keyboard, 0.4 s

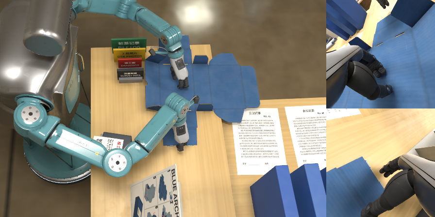R 144 1390 525, -12 93 36, 29 38 -88, 90, tips 15 -6 125, 21 99 126, 4 99 126. L 153 1436 775, 1 100 0, -53 0 85, 28, tips 15 -24 124, 21 -67 125, 4 -68 125. Base. Camera 1453, 6 91 41, 100 -6 0

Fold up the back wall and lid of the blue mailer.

R> s1 x1 L> x15 thumb 0 -4 -1 index 0 1 0 middle 0 1 0
